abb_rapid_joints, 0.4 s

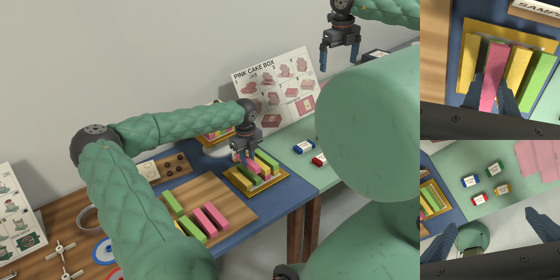R joints 104 62 -93 96 -83 99 -146, 791 -462 1143, 1 0 -100, 0 -100 0, 110. L joints 92 15 -106 89 91 -75 84, 787 -103 865, 0 0 -100, 19 -98 0, 23. Torso joints 656. Camera -81 269 1642, 79 -22 -58, -35 -93 -12
T_ROB_R: MoveAbsJ [104.5,62.1,-92.7,95.7,-82.7,98.5,-146.0], vmax, fine, tool0;
T_ROB_R: g_MoveTo 110.0;
T_ROB_L: MoveAbsJ [91.8,15.3,-105.7,89.1,91.5,-74.6,84.5], vmax, fine, tool0;
T_ROB_L: g_MoveTo 23.3;
Set_torso [656.1];

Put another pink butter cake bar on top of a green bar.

T_ROB_R: MoveAbsJ [104.4,62.1,-92.8,95.6,-82.7,98.5,-146.1], vmax, fine, tool0;
T_ROB_L: MoveAbsJ [90.6,15.1,-106.1,88.7,90.3,-73.8,84.5], vmax, fine, tool0;
T_ROB_L: g_MoveTo 23.0;
